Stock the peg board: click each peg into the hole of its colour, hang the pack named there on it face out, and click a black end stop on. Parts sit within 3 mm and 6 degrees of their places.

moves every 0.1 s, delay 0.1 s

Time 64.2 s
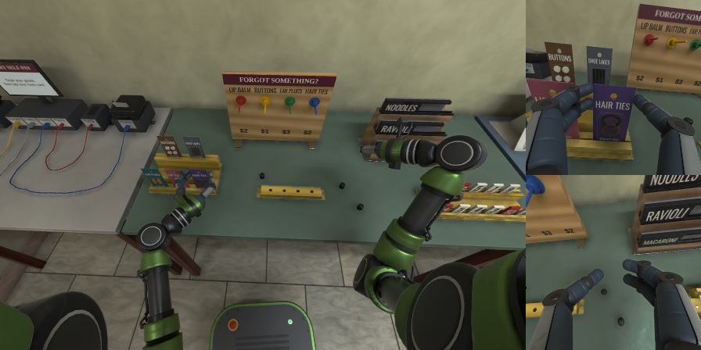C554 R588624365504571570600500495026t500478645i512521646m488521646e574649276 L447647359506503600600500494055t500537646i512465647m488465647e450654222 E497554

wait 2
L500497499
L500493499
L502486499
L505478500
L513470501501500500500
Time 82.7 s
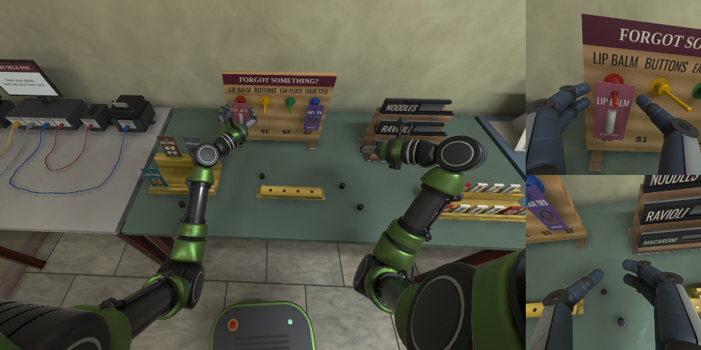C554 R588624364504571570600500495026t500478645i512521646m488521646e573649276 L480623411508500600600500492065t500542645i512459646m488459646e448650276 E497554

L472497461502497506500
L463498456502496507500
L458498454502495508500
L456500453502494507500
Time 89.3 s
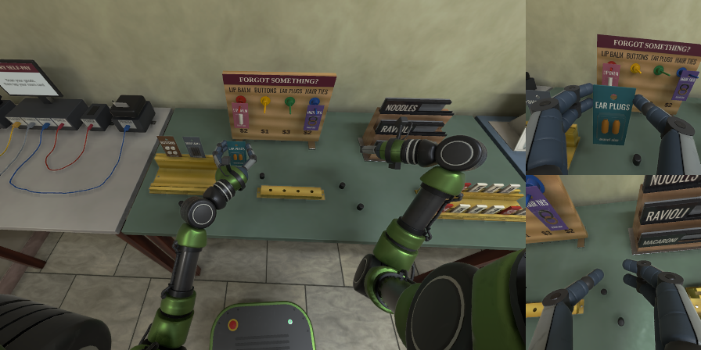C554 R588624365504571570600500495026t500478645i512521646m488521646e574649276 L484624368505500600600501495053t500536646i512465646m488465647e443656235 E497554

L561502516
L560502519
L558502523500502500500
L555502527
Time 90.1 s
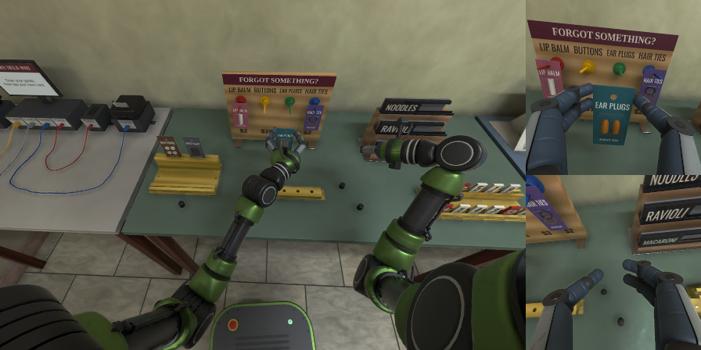C554 R587624364504571570600500495026t500478645i512521646m488521646e573649276 L522625385506500600600501494053t500536646i512465646m488465647e456654260 E497554

L509499515
L503499508
hold
hold
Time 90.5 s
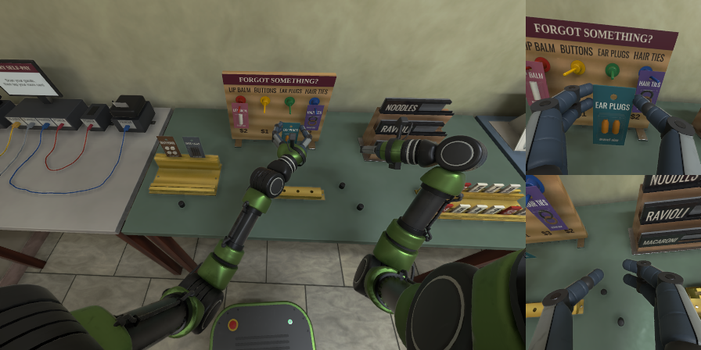C554 R587624364504571570600500495026t500478645i512521646m488521646e573649276 L525625390507500600600501493053t500536646i512465646m488465647e460652266 E497554

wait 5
L498499498
hold
hold
hold
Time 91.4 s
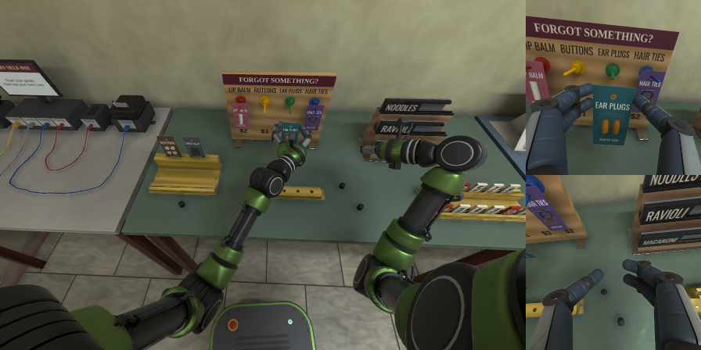C554 R587624364504571571600500495026t500478645i512521646m488521646e573649276 L525625391507500600600501493053t500536646i512465646m488465647e460652266 E497554

L499498501
L499498504
L499496510500499499500
L499496515
L500494519501499499500
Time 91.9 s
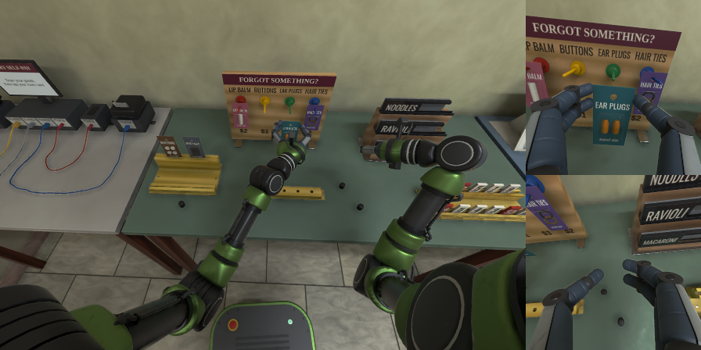C554 R587624364504571571600500495026t500478645i512521646m488521646e573649276 L525625393506500600600500494053t500536646i512465646m488465647e460651268 E497554

L500494521
L499495521
L499495519
L499497517500500499500
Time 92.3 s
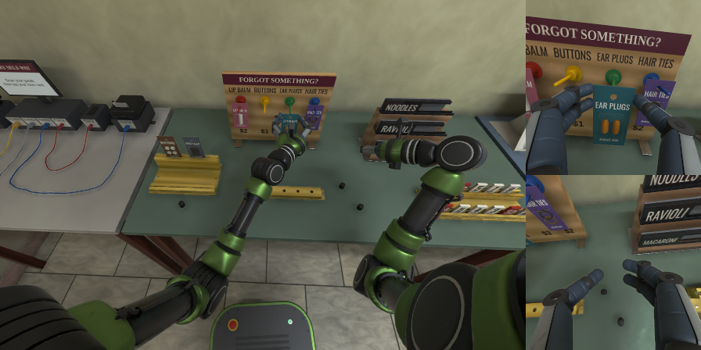C554 R587624364504571570600500495026t500478645i512521646m488521646e573649276 L525623400506499600600500494053t500536646i512465646m488465647e463649273 E497554

L500498515
L500499516
L500499517
L499499516
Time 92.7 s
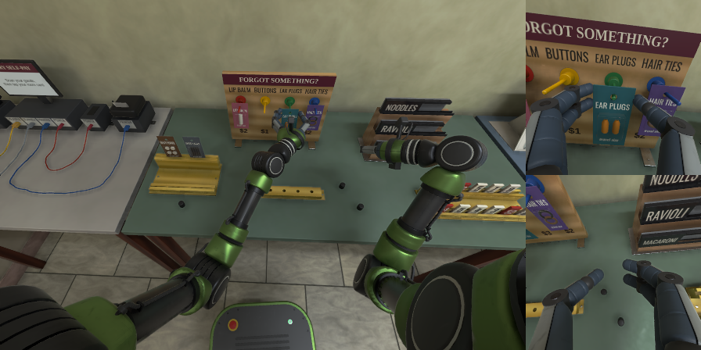C554 R587624364504571571600500495026t500478645i512521646m488521646e573649276 L526623406506499600600499494053t500536646i512465646m488465647e464647278 E497554

L499499514
L499499510
L500498506
hold
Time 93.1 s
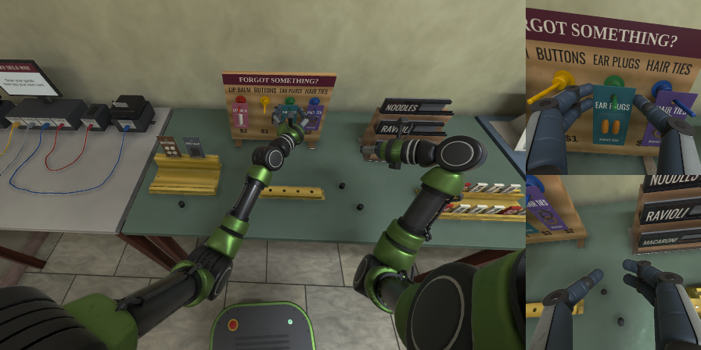C554 R587624364504571570600500495026t500478645i512521646m488521646e573649276 L526623411506499600600499494053t500536646i512465646m488465647e466645282 E497554

L499499500
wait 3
L499500499t500496499i500503500m500503499
Lt500499500i500501500m500501500
Lt500501500i500499500m500499500
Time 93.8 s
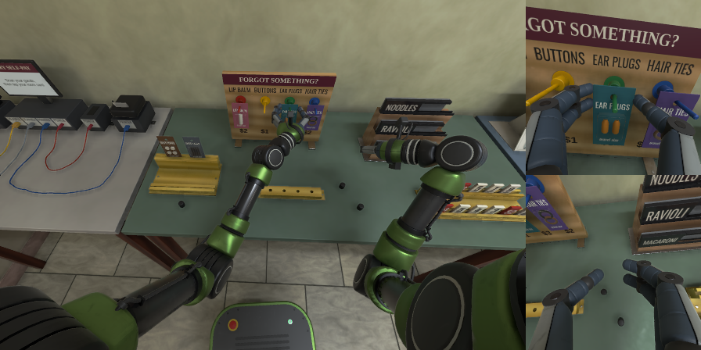C554 R587624364504571570600500495026t500478645i512521646m488521646e573649276 L526623412506499600600499494053t500536646i512465646m488465647e466644283 E497554

Lt500502500i500498500m500498500
Lt500503500i500497500m500497500
Lt500504500i500495500m500496500
L500499496t500504500m500496500
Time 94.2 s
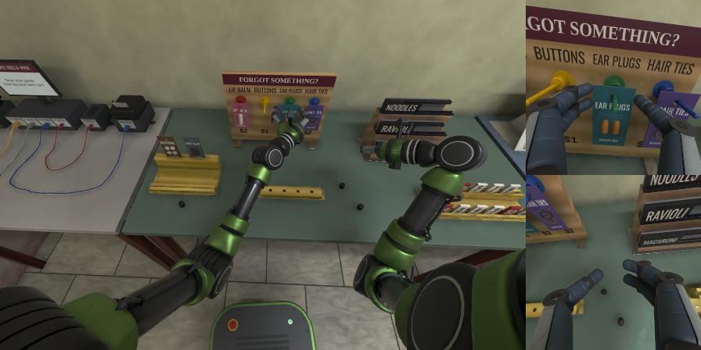C554 R587624364504571570600500495026t500478645i512521646m488521646e573649276 L526623412506499600600499494059t500539646i512463647m488463647e466644283 E497554

L499499492
L496500484
L492500476t500499500i500501500
L485501467t500499500i500501500
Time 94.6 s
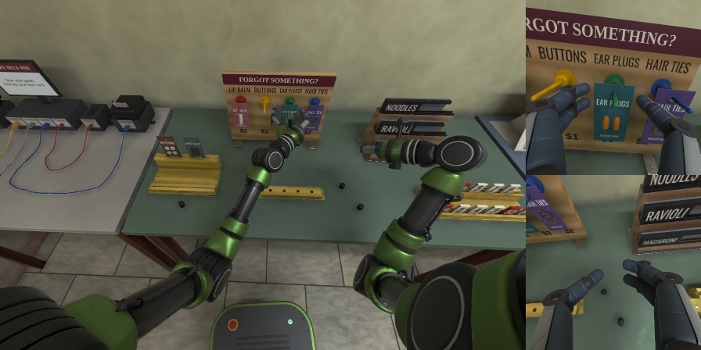C554 R587624364504571570600500495026t500478645i512521646m488521646e573649276 L525624409506499600600499494065t500542646i512459647m488460647e465645281 E497554

L477501460
L466503458
L458504458
L451505462
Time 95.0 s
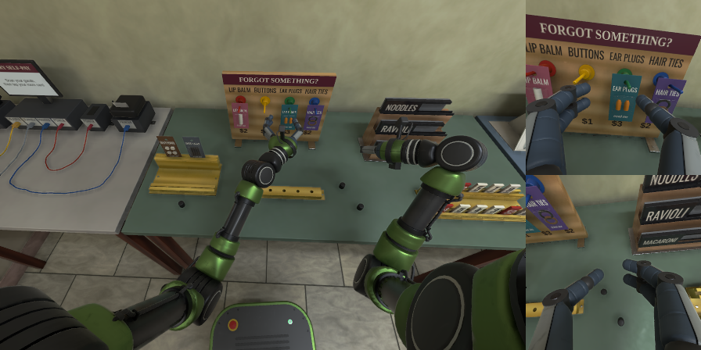C554 R587624364504571571600500495026t500478645i512521646m488521646e573649276 L517624396506500600600499494064t500541646i512460647m488460647e459651270 E497554

L447505465
L444506469
L442506471
L440506474500499500500
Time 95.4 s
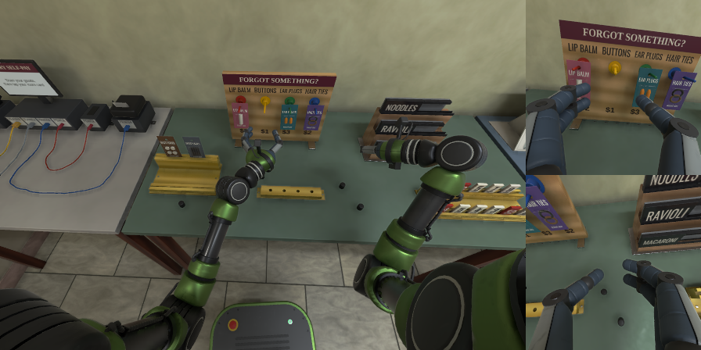C554 R588624364504571571600500495026t500478645i512521646m488521646e573649276 L499627385506500600600499494064t500541646i512460647m488460647e450655256 E497554

L440506476
L439507478
L439507480
L438507483
